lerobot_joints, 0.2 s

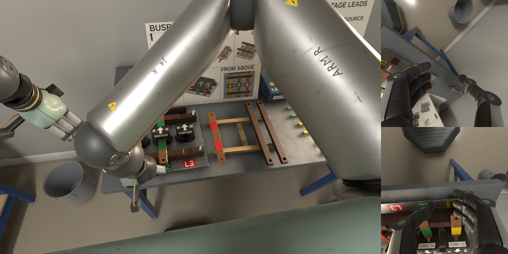R joints 110 -13 -111 117 -66 -3 128, 335 91 51, 20 0 -98, 0 100 0, 34, tips 0 -27 145, 23 25 147, 0 25 147, -23 25 146. L joints 122 59 -111 133 -80 -3 22, 477 280 174, 33 4 -94, 72 63 28, 54, tips 0 37 145, 23 -35 147, 0 -35 147, -23 -35 147. Torso joints 729. Base. Head -9 56. Camera 124 -8 593, 55 -9 -83, -16 -99 0
{"right_j1.pos": 110.1, "right_j2.pos": -13.4, "right_j3.pos": -110.6, "right_j4.pos": 117.0, "right_j5.pos": -66.0, "right_j6.pos": -2.8, "right_j7.pos": 128.3, "right_grip.pos": 27, "right_thumb_x.pos": 0.0, "right_thumb_y.pos": -27.4, "right_thumb_z.pos": 144.5, "right_index_x.pos": 23.0, "right_index_y.pos": 24.7, "right_index_z.pos": 146.6, "right_middle_x.pos": 0.0, "right_middle_y.pos": 24.5, "right_middle_z.pos": 146.8, "right_ring_x.pos": -23.0, "right_ring_y.pos": 24.8, "right_ring_z.pos": 146.4, "left_j1.pos": 121.5, "left_j2.pos": 59.0, "left_j3.pos": -111.3, "left_j4.pos": 132.6, "left_j5.pos": -80.1, "left_j6.pos": -3.4, "left_j7.pos": 21.6, "left_grip.pos": 43, "left_thumb_x.pos": 0.0, "left_thumb_y.pos": 36.7, "left_thumb_z.pos": 145.0, "left_index_x.pos": 23.0, "left_index_y.pos": -34.7, "left_index_z.pos": 146.7, "left_middle_x.pos": 0.0, "left_middle_y.pos": -34.7, "left_middle_z.pos": 146.7, "left_ring_x.pos": -23.0, "left_ring_y.pos": -34.7, "left_ring_z.pos": 146.7, "t1.pos": 728.8, "forward.pos": 0.0, "left.pos": 0.0, "turn_left.pos": 0.0, "pan.pos": -8.9, "tilt.pos": 55.9}

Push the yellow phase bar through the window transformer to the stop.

{"right_j1.pos": 110.3, "right_j2.pos": -14.6, "right_j3.pos": -110.4, "right_j4.pos": 116.0, "right_j5.pos": -66.0, "right_j6.pos": -2.4, "right_j7.pos": 125.7, "right_grip.pos": 27, "right_thumb_x.pos": 0.0, "right_thumb_y.pos": -27.6, "right_thumb_z.pos": 144.5, "right_index_x.pos": 23.0, "right_index_y.pos": 24.7, "right_index_z.pos": 146.6, "right_middle_x.pos": 0.0, "right_middle_y.pos": 24.5, "right_middle_z.pos": 146.8, "right_ring_x.pos": -23.0, "right_ring_y.pos": 25.3, "right_ring_z.pos": 146.5, "left_j1.pos": 121.5, "left_j2.pos": 59.0, "left_j3.pos": -111.3, "left_j4.pos": 132.6, "left_j5.pos": -80.1, "left_j6.pos": -3.4, "left_j7.pos": 21.5, "left_grip.pos": 43, "left_thumb_x.pos": 0.0, "left_thumb_y.pos": 36.6, "left_thumb_z.pos": 145.1, "left_index_x.pos": 23.0, "left_index_y.pos": -35.1, "left_index_z.pos": 146.3, "left_middle_x.pos": 0.0, "left_middle_y.pos": -35.1, "left_middle_z.pos": 146.3, "left_ring_x.pos": -23.0, "left_ring_y.pos": -35.1, "left_ring_z.pos": 146.3, "t1.pos": 728.8, "forward.pos": 0.0, "left.pos": 0.0, "turn_left.pos": 0.0, "pan.pos": -8.8, "tilt.pos": 55.9}
